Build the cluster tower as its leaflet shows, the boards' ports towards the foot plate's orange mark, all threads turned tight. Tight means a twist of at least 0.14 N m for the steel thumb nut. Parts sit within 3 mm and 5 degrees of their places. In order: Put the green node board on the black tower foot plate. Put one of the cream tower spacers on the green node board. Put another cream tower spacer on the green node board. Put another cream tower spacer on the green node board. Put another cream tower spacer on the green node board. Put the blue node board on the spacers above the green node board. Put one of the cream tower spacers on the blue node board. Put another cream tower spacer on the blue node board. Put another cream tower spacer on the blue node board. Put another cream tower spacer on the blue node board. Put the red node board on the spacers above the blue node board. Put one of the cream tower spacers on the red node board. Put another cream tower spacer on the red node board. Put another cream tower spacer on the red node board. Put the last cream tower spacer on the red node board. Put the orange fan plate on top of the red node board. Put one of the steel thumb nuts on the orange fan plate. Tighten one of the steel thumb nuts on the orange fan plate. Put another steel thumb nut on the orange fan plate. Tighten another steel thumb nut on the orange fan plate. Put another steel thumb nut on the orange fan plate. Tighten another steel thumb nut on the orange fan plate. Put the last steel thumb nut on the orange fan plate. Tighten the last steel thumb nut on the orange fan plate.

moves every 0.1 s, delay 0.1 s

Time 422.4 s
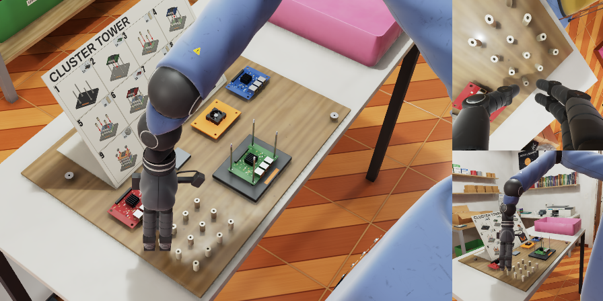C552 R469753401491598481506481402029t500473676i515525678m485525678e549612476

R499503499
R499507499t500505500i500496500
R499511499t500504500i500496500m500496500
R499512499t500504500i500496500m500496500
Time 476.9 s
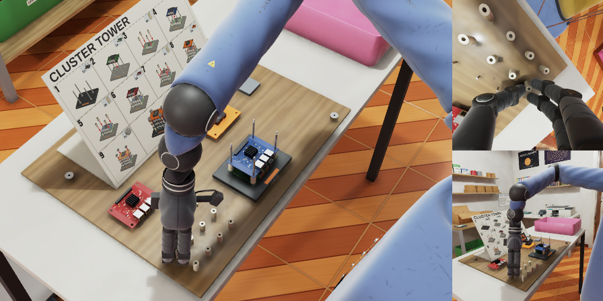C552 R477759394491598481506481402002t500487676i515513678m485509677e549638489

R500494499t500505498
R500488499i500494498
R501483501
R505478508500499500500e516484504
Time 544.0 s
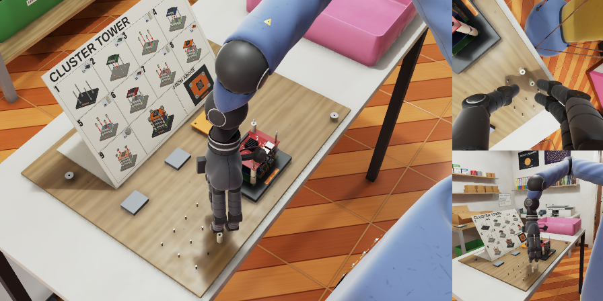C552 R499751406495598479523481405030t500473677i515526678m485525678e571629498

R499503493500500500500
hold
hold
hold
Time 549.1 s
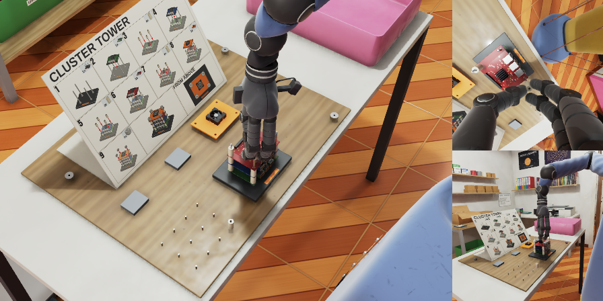C552 R517732437494598480523482404000t500488676i515513678m485507677e615618504

R499500498
R499502498
R500507499
R500512499
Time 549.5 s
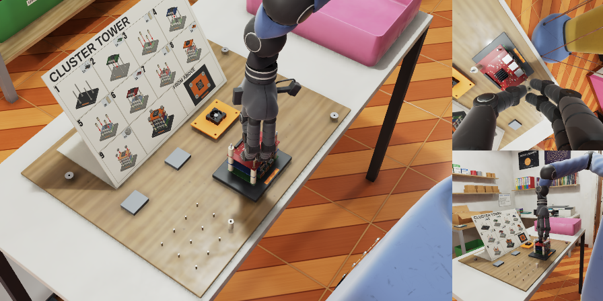C552 R517734437494598480523482404000t500488676i515513678m485507677e614619505

R500515499
R500514499
R500509499
R500504498i500493498
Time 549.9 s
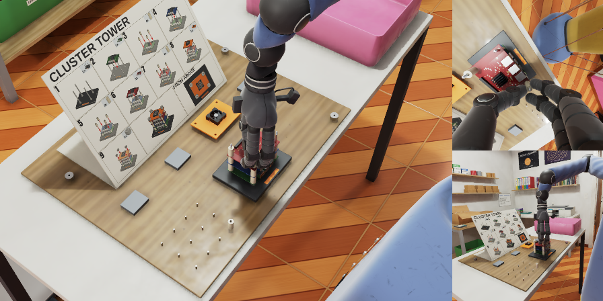C552 R517739437494598480523482405000t500488676i515513678m485507677e612623506

hold
hold
hold
R500498499t500502500i500496499
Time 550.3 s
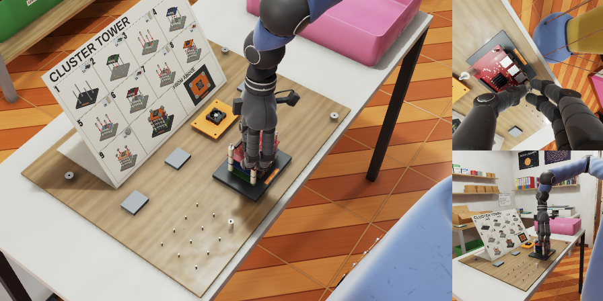C552 R517740437494598480523482404000t500488676i515513679m485507677e612623506

R500497499t500501500i500500499
R500494499t500499500i500501500m500502500e504496499
R500490499t500497499i500503500m500503500e505494498
R500482498t500496499i500503500m500505500e507491496
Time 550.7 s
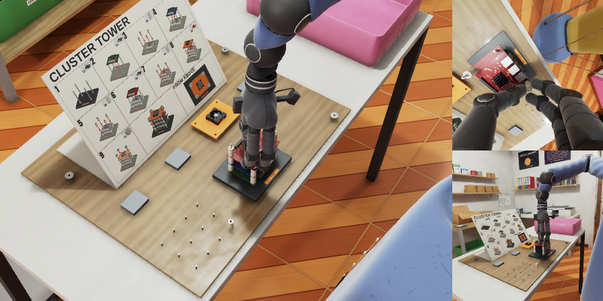C552 R517738437494598480523482404003t500486676i515515679m485508677e613621506

R500476498t500492500i500507500m500510501e509488495
R498475495t500488500i500510499m500515501e506487495
R496480491m500513501e500490495
R492495484e488498498
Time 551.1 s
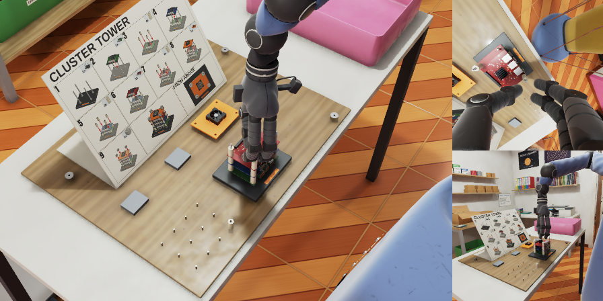C552 R516728435494598480523482404025t500475676i515524678m485521678e614615503

R489510478i500502500e477506500
R487523474m500502500e468513502
R486530471e462518502
R485532469499500500500e460520501
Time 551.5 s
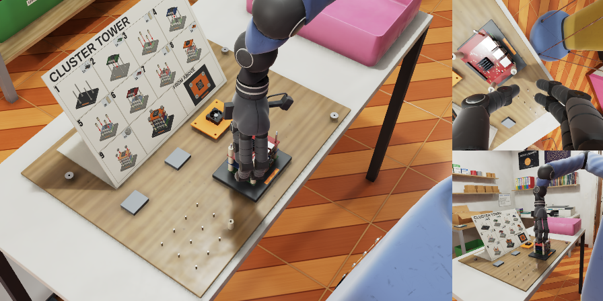C552 R511737425494598480523482404030t500473676i515526678m485525678e600619503

R485531469
R487528471
R489524475
R492517483
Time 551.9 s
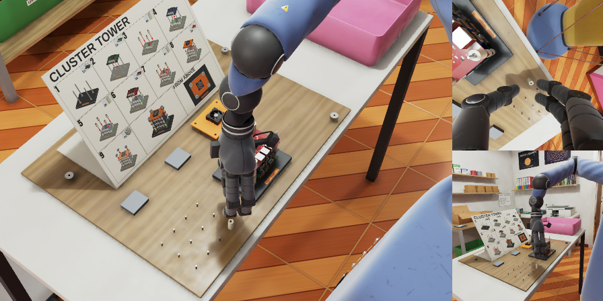C552 R505750414495598480523481405030t500473676i515526678m485526678e583627502

R495510489
R498504494500500500500
hold
hold
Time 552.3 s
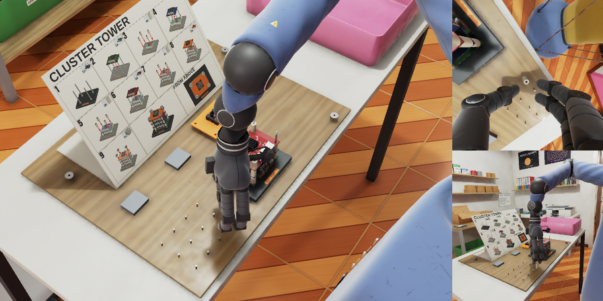C552 R504753411495598479523481405030t500473676i515526678m485526678e579629501

hold
hold
R500501499t500504500i500495500m500496500
R500503499
R501507499i500495500m500496500
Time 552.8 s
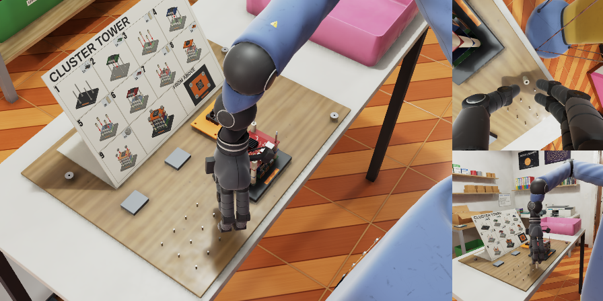C552 R504754411495598479523481405023t500477676i515522678m485522678e579630502

R501510499t500504500i500495500m500496500
R501511499i500495500m500496500e498507502
R500509499t500504500i500495500m500496500
R499506499t500504500i500495500m500496500
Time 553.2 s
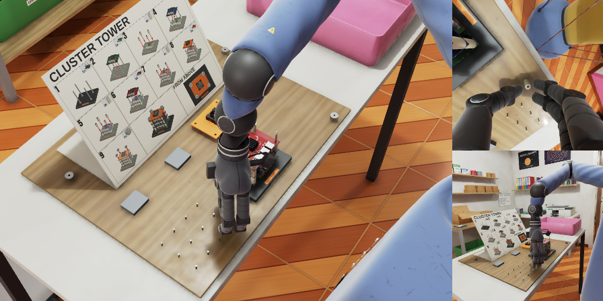C552 R504758411495598479523481405015t500480676i515517678m485519678e577633502

Ri500495500m500496500
R500500499t500504501i500495500m500496500
Ri500495500m500496500
Rt500504500i500499500m500496500
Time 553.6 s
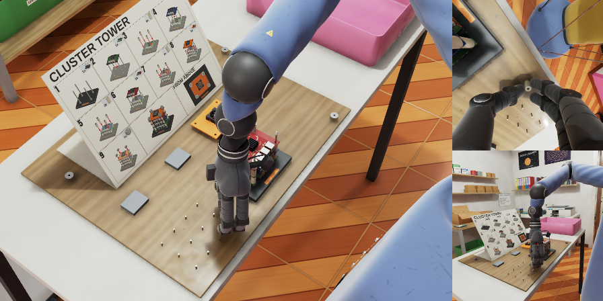C552 R504759411495598479523481405006t500484677i515512678m485514678e577633502

Rt500505500i500501500m500496500
Rt500500499m500496500
Rt500499500m500495500
R500498498t500502499i500496499m500500499
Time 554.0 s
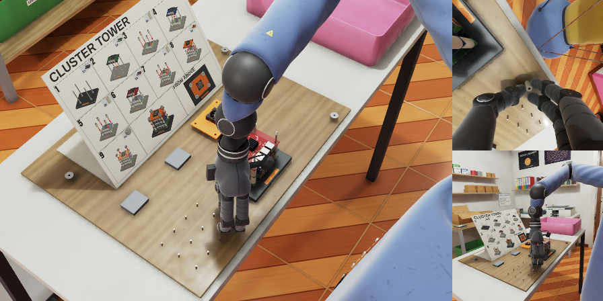C552 R504759412495598479523481405004t500485677i515514679m485509678e577633502

R500496499t500506498i500494498m500499499
R501491500t500508498i500494498m500499499
R502485502i500494498
R504477507
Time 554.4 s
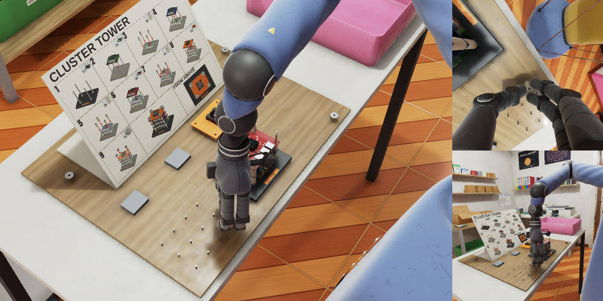C552 R504755412495598479523481405000t500488676i515513679m485508677e579631502

R507468512i500493497e529480502
R511461517t500504498e538474501
R512456520e543473500
R513456523e545477500
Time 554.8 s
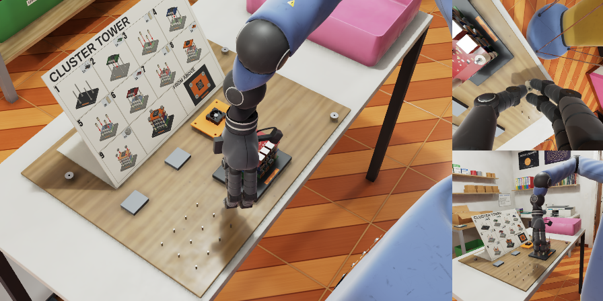C552 R509740419494598479523481405000t500488676i515513679m485508677e594621502

R515460526e546481501
R518470531e547488502
R520479535e548495504
R523489540e548502505
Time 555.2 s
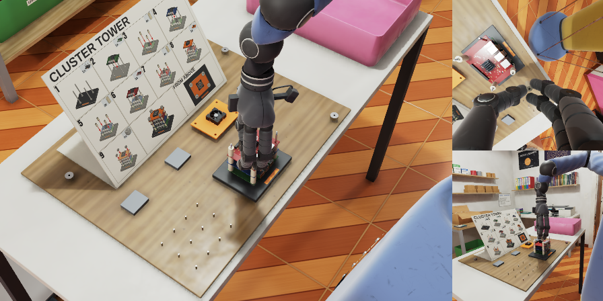C552 R517727433494598479523481405000t500488676i515513678m485508677e614615503

R525496543e548506505
R524499540e543508504
R521500534e535507502
R514499524e524504501
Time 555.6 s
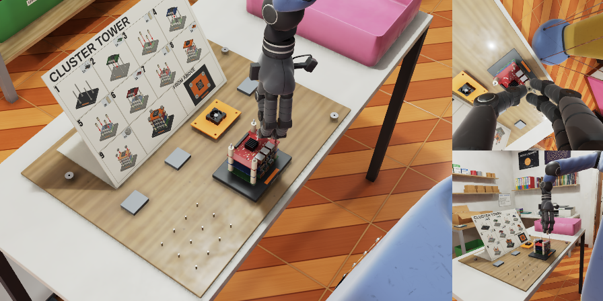C552 R527726450494597479523480405000t500488676i515513678m485508677e633617504

R508499514
R503499505
hold
hold
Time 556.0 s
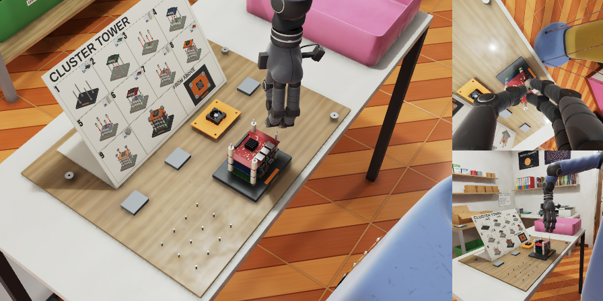C552 R529726454495598479523481405000t500488676i515513678m485508677e636618504

R500499499
hold
hold
hold
R499501499
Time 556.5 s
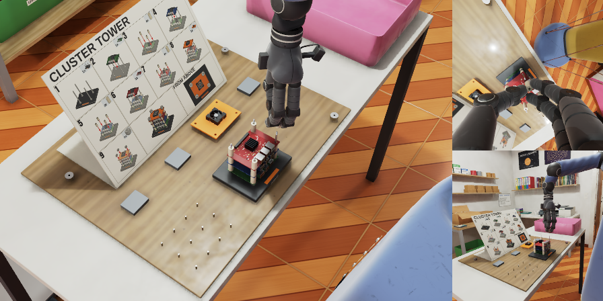C552 R529726454495598479523481405000t500488676i515513678m485508677e636617504

R499504499
R500507499500500501500
R500508499
R500508499
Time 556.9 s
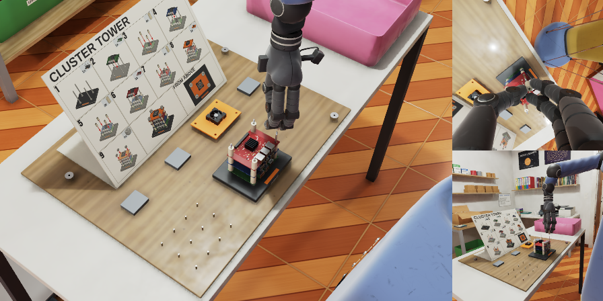C552 R529729454494598479523481405000t500488676i515513678m485508677e636620505

R500507499
R500504499
R500502499
hold
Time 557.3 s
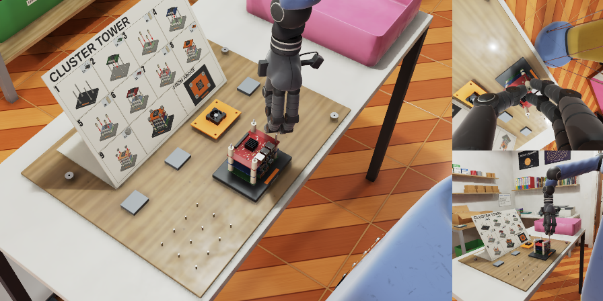C552 R529731454494598479523481405000t500488676i515513678m485508677e635621506

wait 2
R500500499
R500502499
R500507498
R499511498
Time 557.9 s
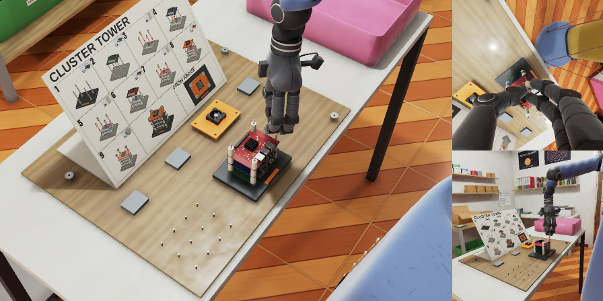C552 R529732455494598479523481405000t500488676i515513678m485508677e635622506

R499514499e498508504
R500513499e499507503
R500508499
R500503499
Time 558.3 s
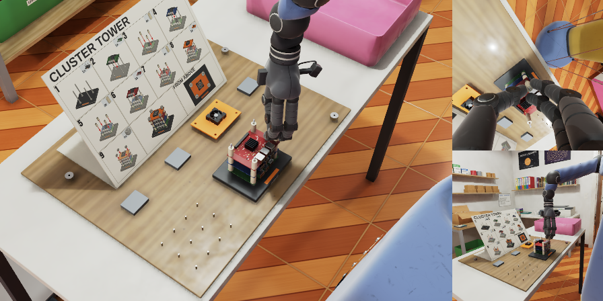C552 R529738455494598479523481405000t500488676i515513678m485508677e633625507

R500501498
R500500498
hold
hold
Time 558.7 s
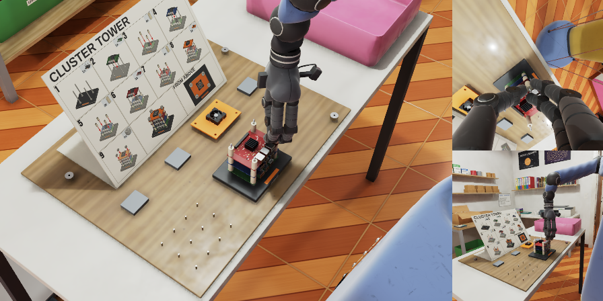C552 R529739454494598479523481405000t500489676i515513678m485508677e633625508

R500498499t500502499i500496499
R500496499t500499500i500499500
R499493499t500499500i500502500m500502500
R499489499t500497500i500503500m500503500
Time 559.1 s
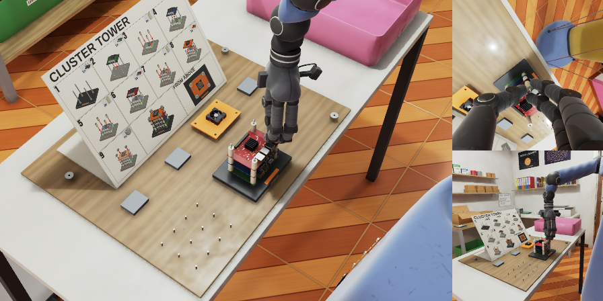C552 R529738455494598479523481405001t500487676i515514679m485508677e634625507

R499481499t500496500i500504499m500505500
R499473500t500492500i500507500m500510501
R494470503501504500500t500485500i500514499m500518501e505484492
R488473509502508499500t500478500i500520500m500524501
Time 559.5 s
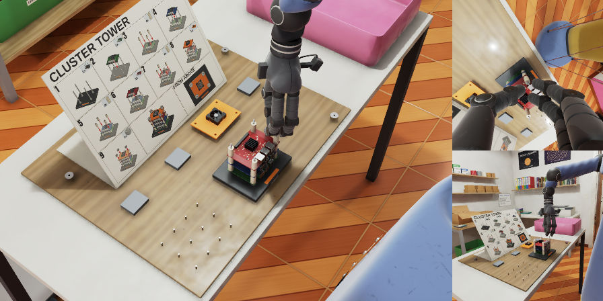C552 R529730455493598479523481404014t500481676i515520679m485515677e636619505

R479483517503513498500t500474500i500525500m500527501
R472495524504518498500t500473500i500527500m500528500
R470508527504521497500t500473500i500527500m500528500e474502502
R470518528505523497500t500476500i500524500m500526500e469505503
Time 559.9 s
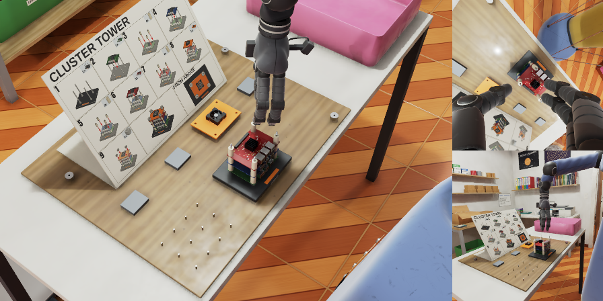C552 R519725464492599485501485401076t500450677i515549679m485547678e628617504

R470527526505524497500e465511505
R471532525505524496500i500507499e463516506
R472534524505523496500e461518505
R474534523505523496500e462519504
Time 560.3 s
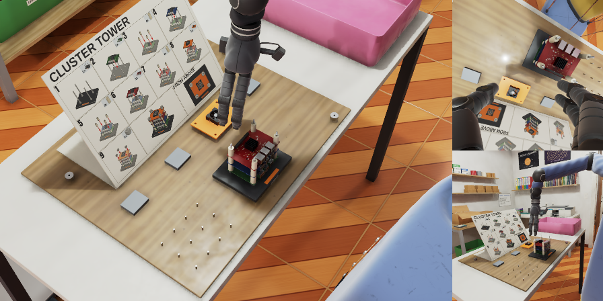C552 R505739478495600494462493408115t500431677i515568678m485568679e611622506

R478531520504520497500e467519503
R482527515503515497500e474517503
R489518508502509499500
R495511503502504500500
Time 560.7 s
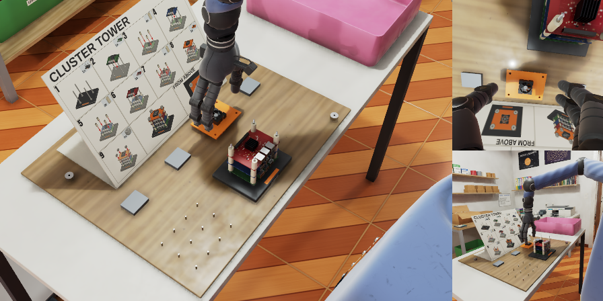C552 R498749485499600498442498418115t500430677i515568678m485569679e600628507

R499504500501502500500
hold
hold
hold
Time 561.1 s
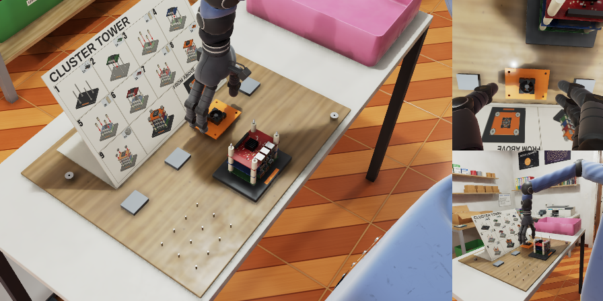C552 R498751485499600499440498420115t500430677i515568678m485569679e599629507

hold
R499501499
R499505499
R499510499500499500500
R499513499
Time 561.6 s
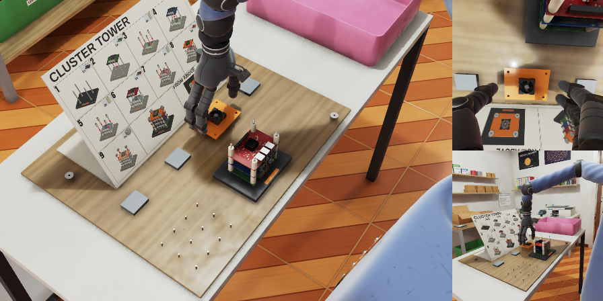C552 R497754485499600498441498420115t500430677i515568678m485569679e598631507

R499514499
R500513499
R500509499
R500504499
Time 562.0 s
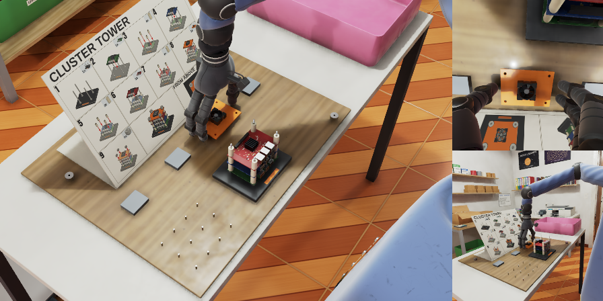C552 R497760485499600498441498419115t500430677i515568678m485569679e597635509

R500501499
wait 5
R500499498
R500500498
hold
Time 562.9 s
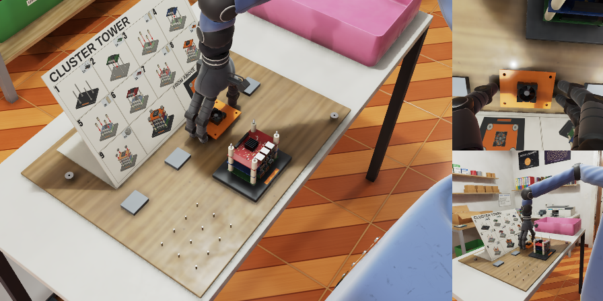C552 R497760485499600499441498419116t500430677i515568678m485569679e597635509

hold
Rt500507500i500495500m500496500
hold
Rt500506500i500495500
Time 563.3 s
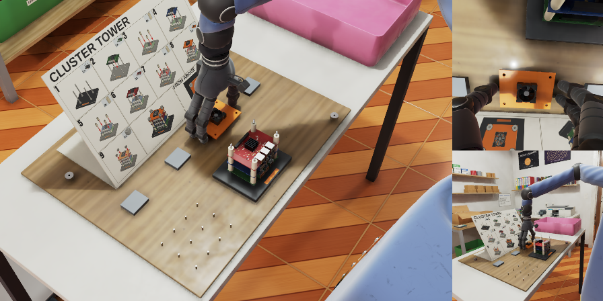C552 R497760485499600499441499419112t500432677i515566678m485567678e596635509

Ri500495500m500496500
Ri500495500m500496500
Ri500495500m500496500
Rt500504500i500495500m500496500
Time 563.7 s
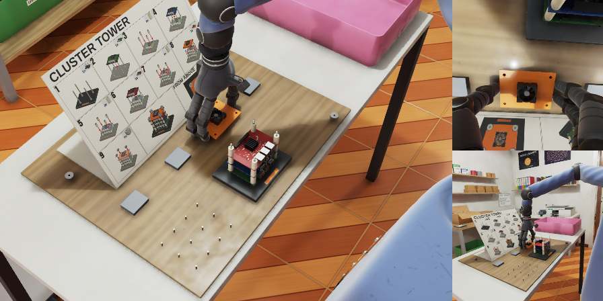C552 R497761485499600499441499419103t500435676i515560678m485561678e596635509

Rt500505500i500499500m500496500
Rt500500501m500496500
Rt500499500m500500499
Rt500504500i500496500m500499500
Rt500509500i500494500m500497500
hold
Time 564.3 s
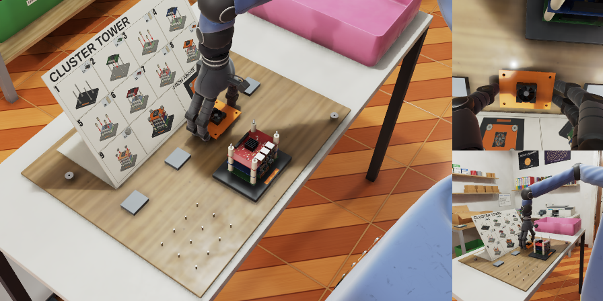C552 R497761485499600499441499419100t500436676i515559678m485559678e596635509

Ri500493500m500495500
hold
Rt500508500m500495500
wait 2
R500497499
R500495499e501497499
R501489497
R502479493
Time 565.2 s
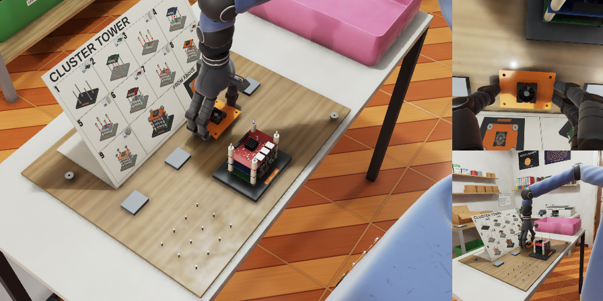C552 R497760485499600499441498419100t500436676i515559678m485559678e597633508

R505469489
R507460485e511478494
R508455481e512474492
R510453479e513473491
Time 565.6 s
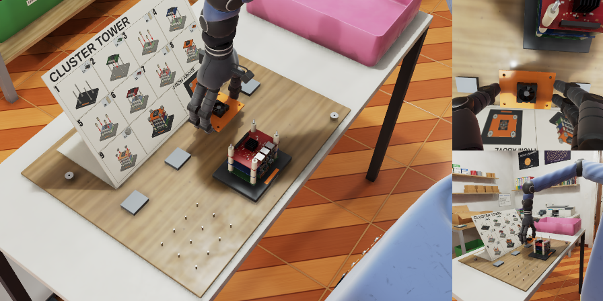C552 R500746481499600499441498419100t500436676i515559678m485559678e602624505

R512457475e513474490
R515466470e512465485
R519478464e510470486
R521488458e508483492
